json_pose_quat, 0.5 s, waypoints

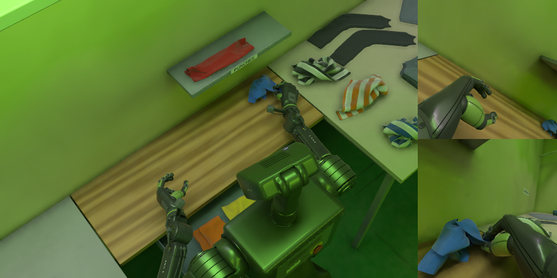R 578 -518 822, 77 -11 -62, 34 -76 56, 0, tips 14 39 126, 25 50 126, 7 53 126, -10 40 66, -21 39 59. L 437 71 931, 44 -83 -34, -88 -47 0, 40, tips 15 -19 124, 24 -74 126, 6 -74 125, -10 -40 66, -21 -39 60. Base. Camera -325 439 2433, 46 -31 -83, -62 -79 -5
{"right": {"position": [0.578, -0.518, 0.822], "rotation": [0.197, 0.854, 0.287, 0.388], "gripper": 0.000, "thumb": [0.014, 0.039, 0.126], "index": [0.025, 0.050, 0.126], "middle": [0.007, 0.053, 0.126], "ring": [-0.010, 0.040, 0.066], "little": [-0.021, 0.039, 0.059]}, "left": {"position": [0.437, 0.071, 0.931], "rotation": [0.297, 0.700, -0.423, 0.493], "gripper": 0.040, "thumb": [0.015, -0.019, 0.124], "index": [0.024, -0.074, 0.126], "middle": [0.006, -0.074, 0.125], "ring": [-0.010, -0.040, 0.066], "little": [-0.021, -0.039, 0.060]}, "base": [0.000, 0.000, 0.000]}

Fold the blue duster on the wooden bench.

{"right": {"position": [0.577, -0.517, 0.820], "thumb": [0.016, 0.058, 0.120], "index": [0.022, 0.041, 0.123], "middle": [0.006, 0.044, 0.122], "ring": [-0.010, 0.040, 0.063], "little": [-0.021, 0.039, 0.057]}, "left": {"little": [-0.021, -0.039, 0.059]}}
